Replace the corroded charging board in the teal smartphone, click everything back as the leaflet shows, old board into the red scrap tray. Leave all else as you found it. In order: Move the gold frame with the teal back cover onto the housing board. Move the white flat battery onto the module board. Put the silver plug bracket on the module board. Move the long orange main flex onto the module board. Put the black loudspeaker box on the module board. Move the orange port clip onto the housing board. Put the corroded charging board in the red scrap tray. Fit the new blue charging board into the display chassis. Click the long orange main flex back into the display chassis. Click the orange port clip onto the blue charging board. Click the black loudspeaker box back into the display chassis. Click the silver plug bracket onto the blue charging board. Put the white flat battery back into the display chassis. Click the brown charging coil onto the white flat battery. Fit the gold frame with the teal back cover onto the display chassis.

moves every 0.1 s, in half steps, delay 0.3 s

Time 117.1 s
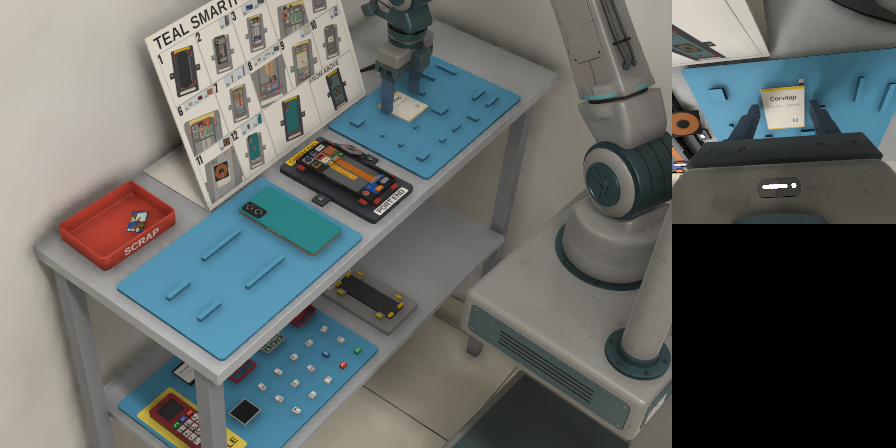C543 R539779626500600500562501578070e582660580

hold
hold
R500500500500498500483
hold
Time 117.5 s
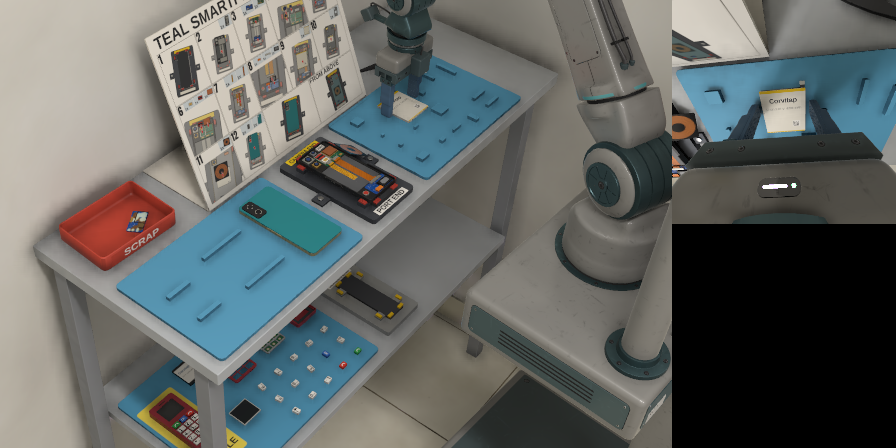C543 R539780626500600500562501578070e582660580

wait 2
R500498500500500500492
R500496500
R500490500
R500482500
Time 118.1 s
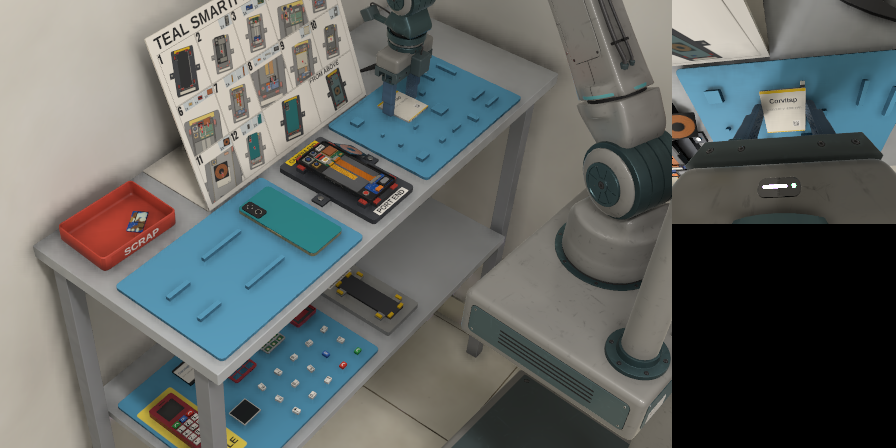C543 R539780626500600499561501579061e582660580

R499480496
R497482490
R488482475
R479478455
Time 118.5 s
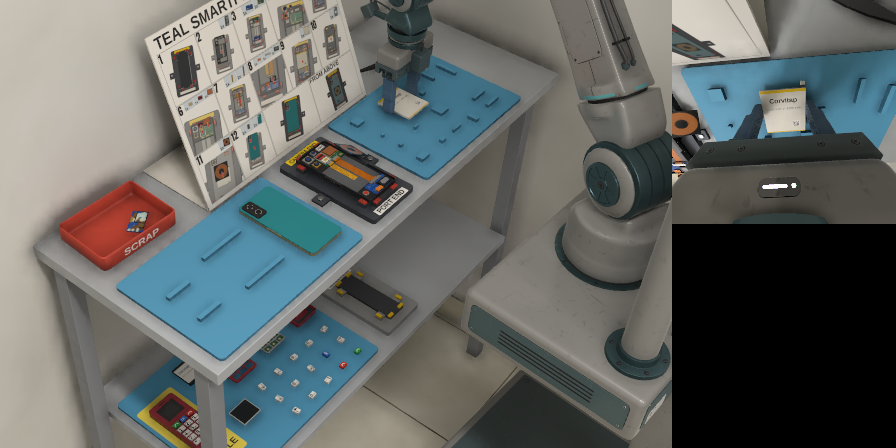C543 R539777626499600500561501579061e583659579

R470476432
R464480416
R458486407500500498500
R456492403
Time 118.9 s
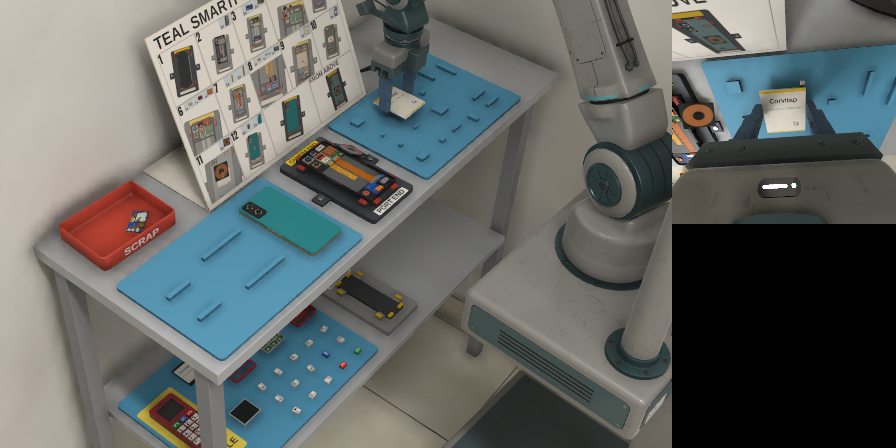C543 R535773618499600500561501579061e582655573

R455498401
R455502401
R458506403
R458508405
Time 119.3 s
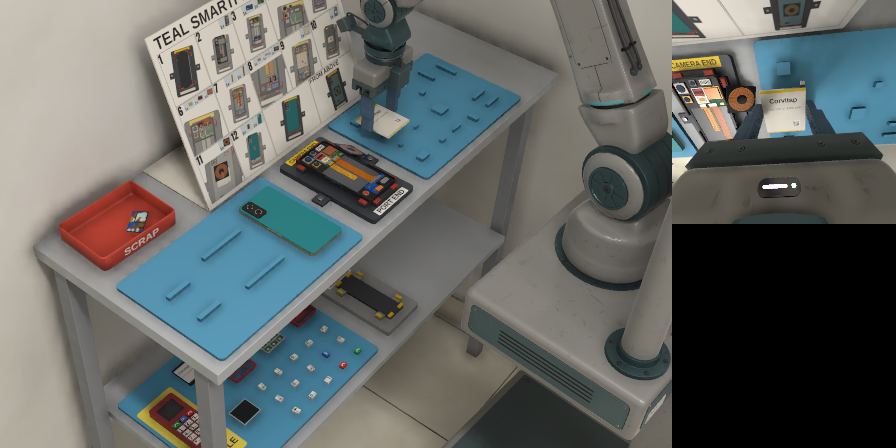C543 R527772599500600500561500579061e579652564

R464508416
R470508436
R482508458
R491506477
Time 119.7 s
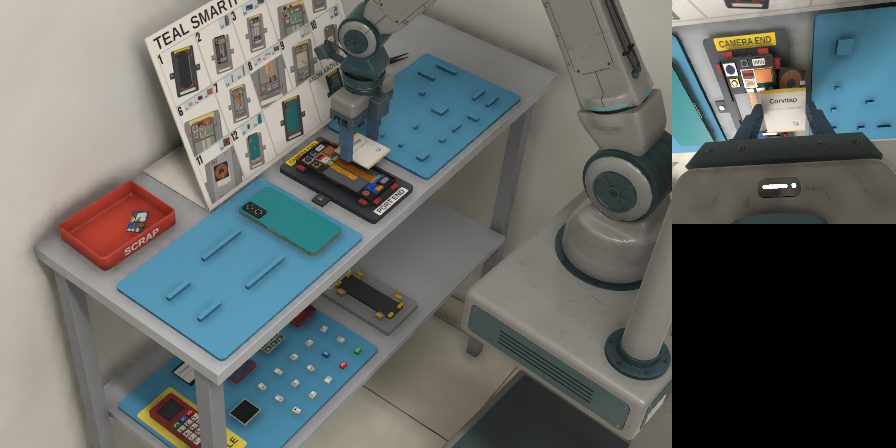C543 R518773580501600500561500579061e574651556

R497504490
hold
hold
hold
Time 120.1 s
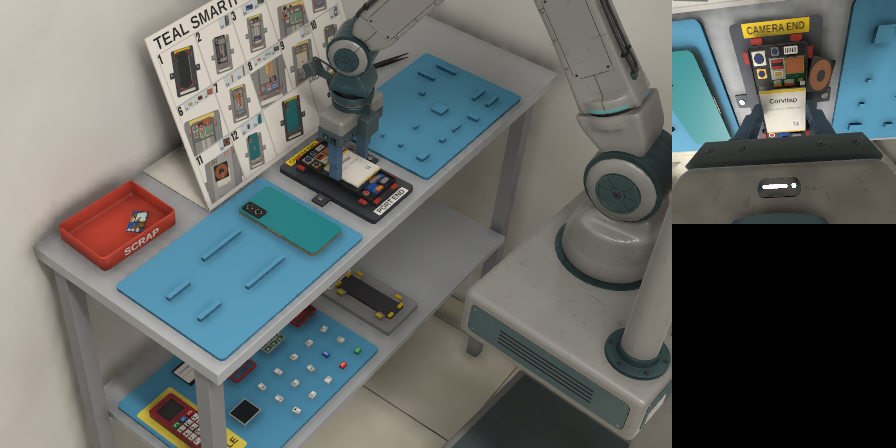C543 R516774574500600500561500579061e572651554

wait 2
R498504502
R498508502
R498510500
R500508500
R500510500
R500512500
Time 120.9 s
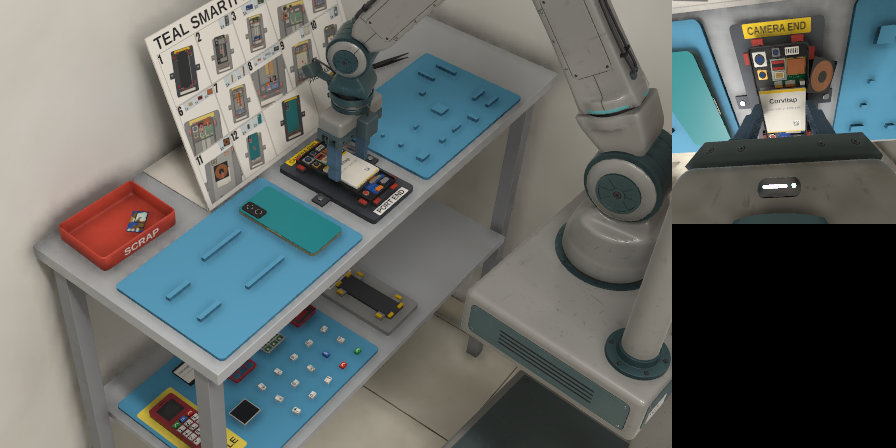C543 R515776574500600499561500579061e571652555

R500516500
R500520500
R500520500
hold
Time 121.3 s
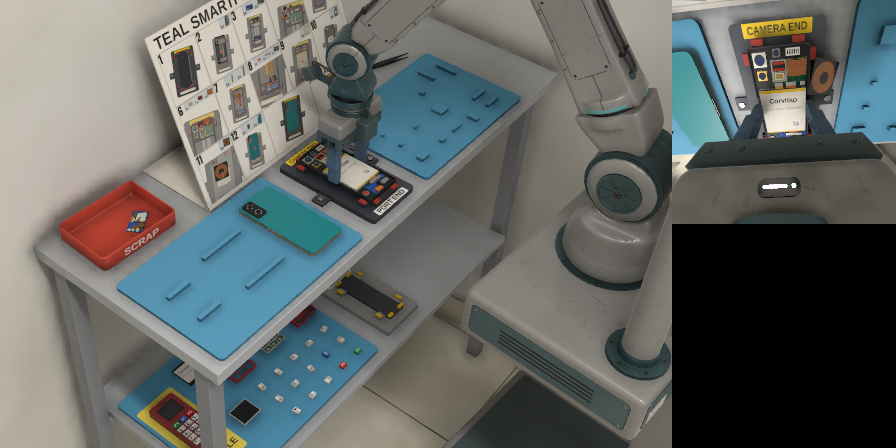C543 R515776574500600499561500579061e570652555

R500512500
R500506500
R500502500
R500500500500500500510
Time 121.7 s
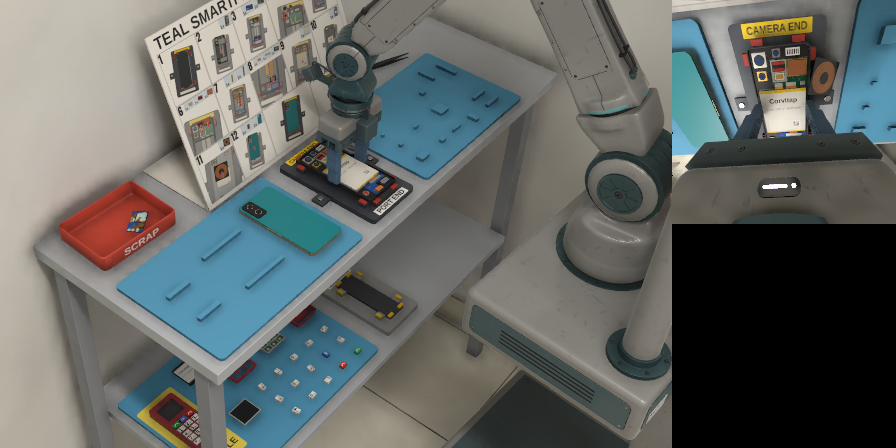C543 R515776574500600499561500579061e570653555

R500500500500500500507
hold
hold
R500498500
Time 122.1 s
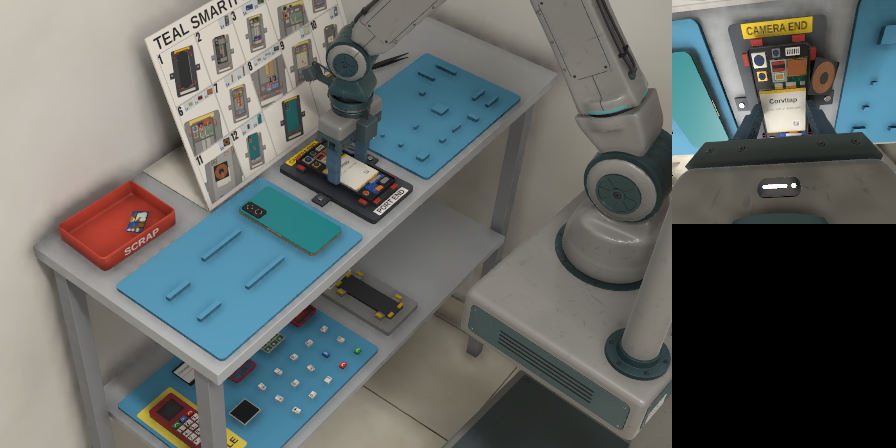C543 R515777574500600500561501579068e570652555

R500490500
R502482500
R506486497
R511496492
hold
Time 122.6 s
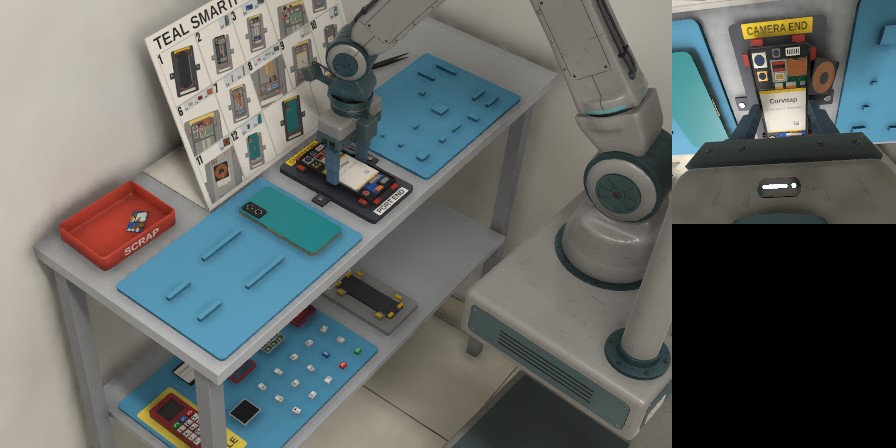C543 R515775574500600499561500579068e571652554

hold
hold
hold
hold
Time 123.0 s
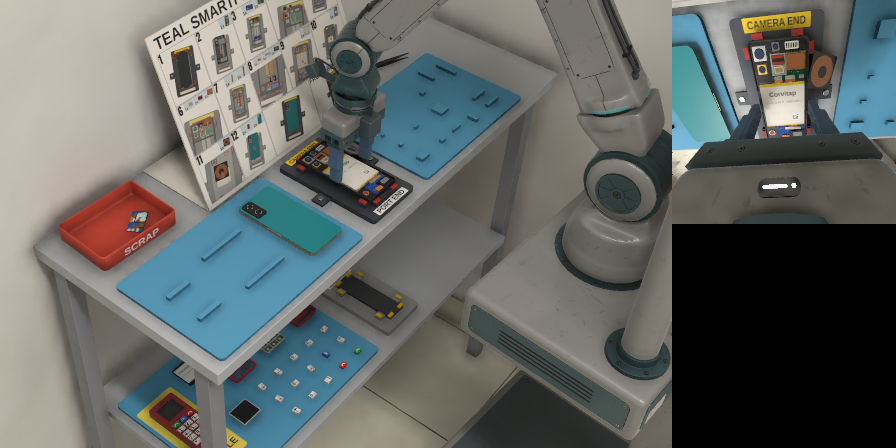C543 R517774573500600500561500579068e572651553

R500496502498508500500
R501494504496516499497
R502492512490532497500
R503490518485548494496
R504490526479564495500
R504490530475574494497
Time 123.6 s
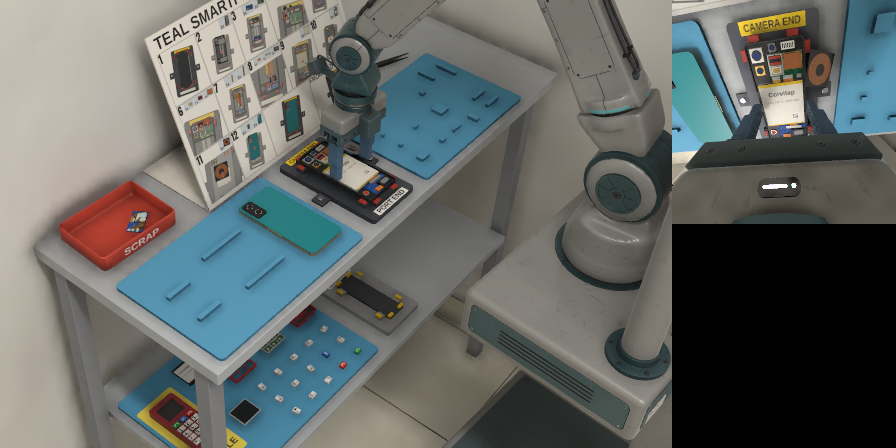C543 R517773574501600496570502572065e573651554

R503492534473578494500
R501494534475580494496
R503498534475580494500
R505502534473578494500
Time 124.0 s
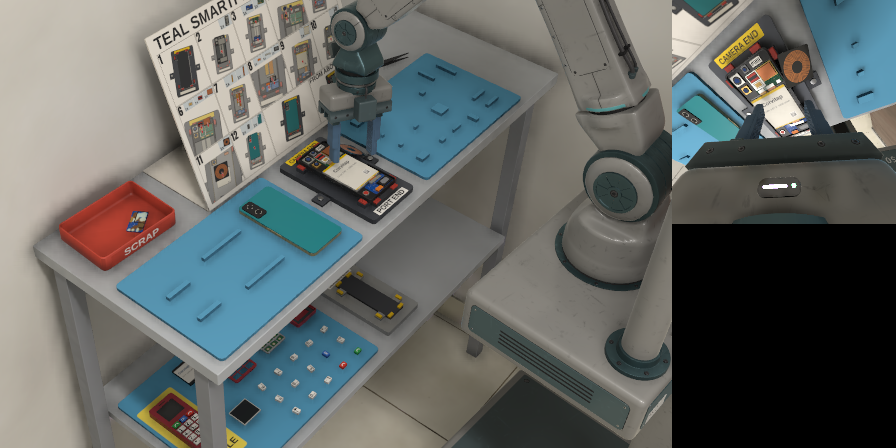C543 R517771580499598480595507530058e573653560

R505508534473578492500
R503510532473578492500
R502514528475578494500
R502516526477574495500
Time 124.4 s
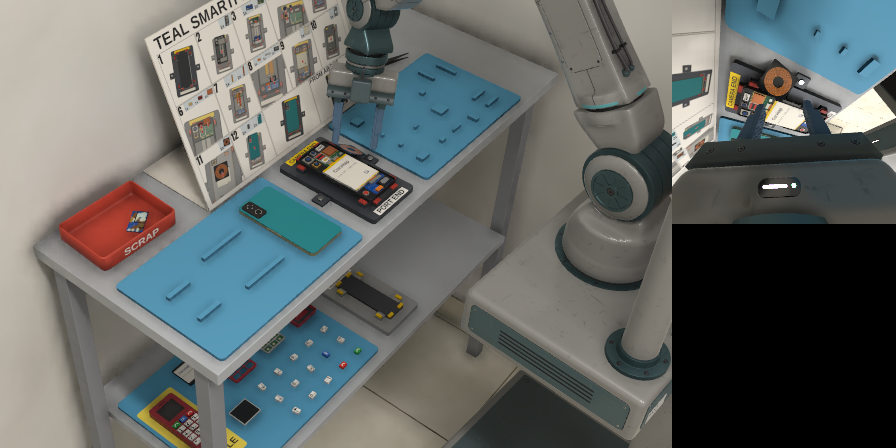C543 R518771587488593465596503474054e574656567

R503516518481560495500
R502514512485544496500
R501510506492526497500
R500506502496512499500
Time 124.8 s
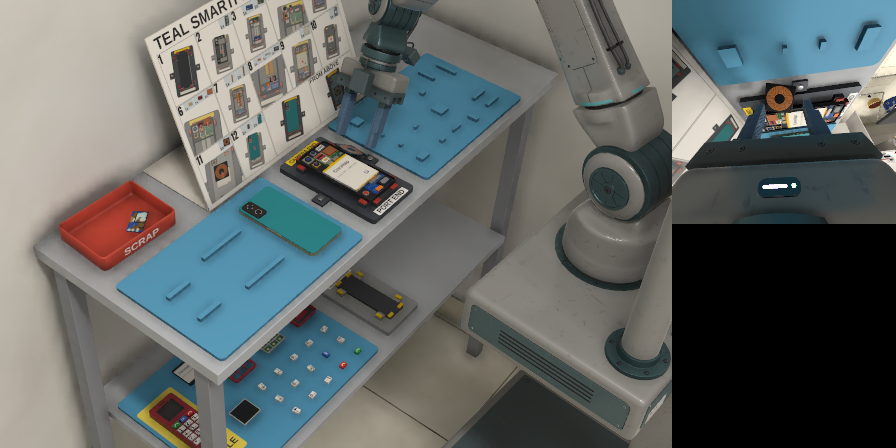C543 R518774592473588460572491431054e575658572

hold
hold
hold
hold
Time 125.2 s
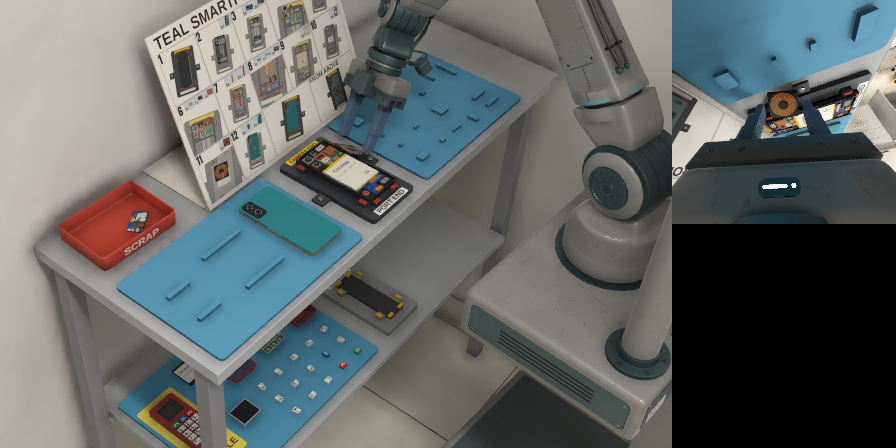C543 R518776592469586460563487423054e575659574

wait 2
R498506498500502502500
R495512495
R495514493
R495512495
R497508496
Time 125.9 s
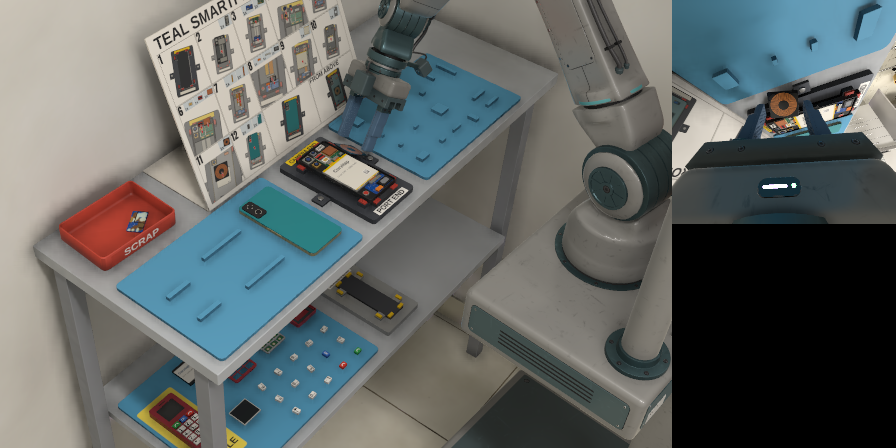C543 R518777592468586460562487423054e575659574

R497506496
hold
R500502498502498500490
hold
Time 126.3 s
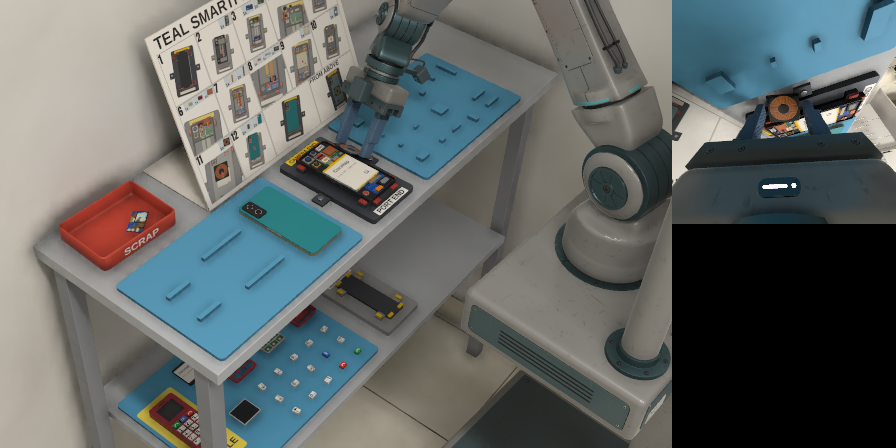C543 R517779591468586460562487423054e574660575

R500500500500500500500
hold
hold
R500498502
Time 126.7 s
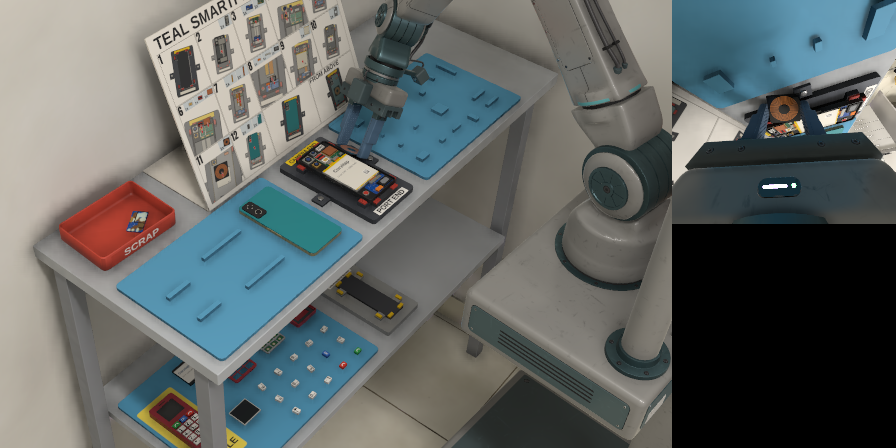C543 R517779591468586461563488423045e574660574

R503494504
R503488504
R503482504
R502482500504498499500
R501484496508496497500
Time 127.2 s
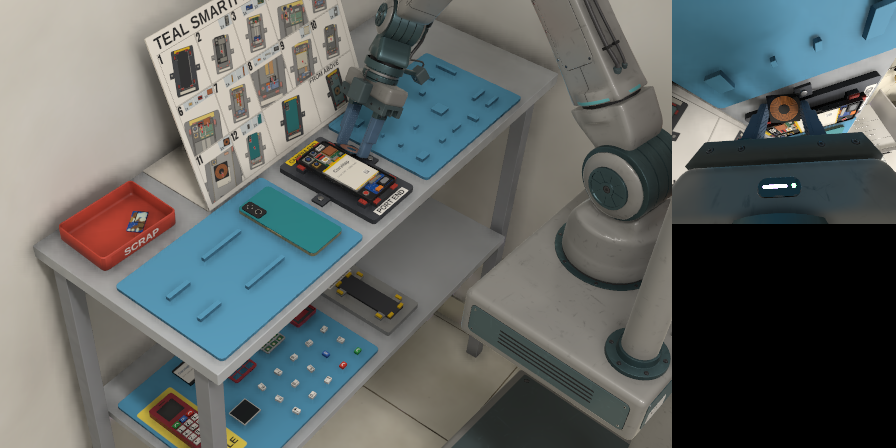C543 R517778591468586460562488423045e575660574

R500482484515492492500
R498480474524488486500
R498482458532482481500
R498486448535480479500
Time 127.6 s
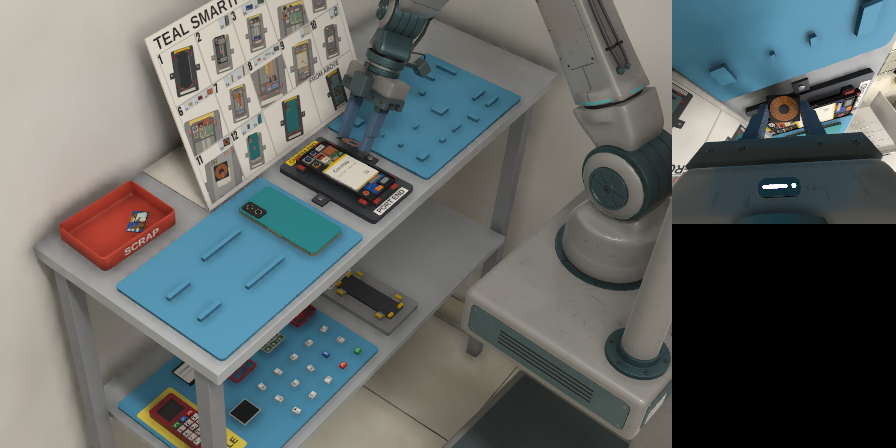C543 R518775591470588463564489424045e575657570

R498496444537480476500
R498502446537482478500
R498506456530484482500
R500506470522488487500
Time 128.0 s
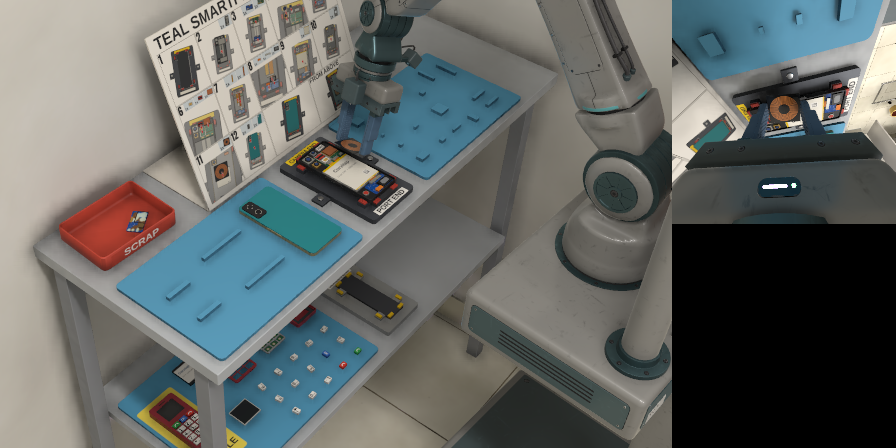C543 R517772582485597480571497430045e572651553

R502506484513494492500
R501504492507496495500
R500502498
hold
